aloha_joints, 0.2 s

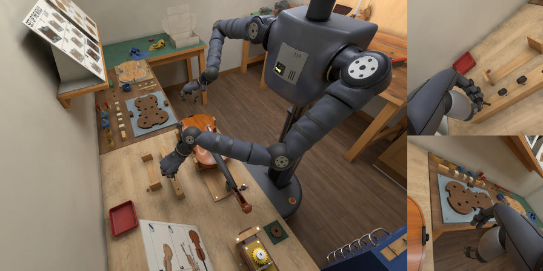R joints 6 78 -46 132 5 -80 106, 388 -395 943, 13 -11 -99, 77 -62 17, 41, tips 15 19 125, 24 75 126, 7 75 125, -10 40 66, -22 39 60. L joints 42 1 -46 70 5 -71 42, 639 -3 914, 1 0 -100, -100 5 -1, 3, tips 15 -36 124, 24 -53 126, 7 -54 125, -10 -41 57, -21 -40 52. Torso joints 809. Base. Camera 679 466 1610, -27 -63 -73, -89 44 -6
[0.727, 0.025, -0.799, 1.227, 0.094, -1.240, 0.727, 0.03, 0.015, -0.036, 0.124, 0.024, -0.053, 0.126, 0.007, -0.054, 0.125, -0.010, -0.041, 0.057, -0.021, -0.040, 0.052, 0.106, 1.368, -0.801, 2.311, 0.092, -1.392, 1.850, 0.43, 0.015, 0.019, 0.125, 0.024, 0.075, 0.126, 0.007, 0.075, 0.125, -0.010, 0.040, 0.066, -0.022, 0.039, 0.060, 0.809, 0.000, 0.000, 0.000]

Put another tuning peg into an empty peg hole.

[0.732, 0.029, -0.809, 1.234, 0.099, -1.249, 0.705, 0.00, 0.018, -0.057, 0.115, 0.021, -0.042, 0.121, 0.005, -0.044, 0.119, -0.010, -0.042, 0.056, -0.021, -0.041, 0.051, 0.106, 1.368, -0.801, 2.311, 0.092, -1.392, 1.850, 0.43, 0.015, 0.018, 0.125, 0.024, 0.075, 0.126, 0.007, 0.075, 0.125, -0.010, 0.040, 0.066, -0.021, 0.039, 0.060, 0.809, 0.000, 0.000, 0.000]
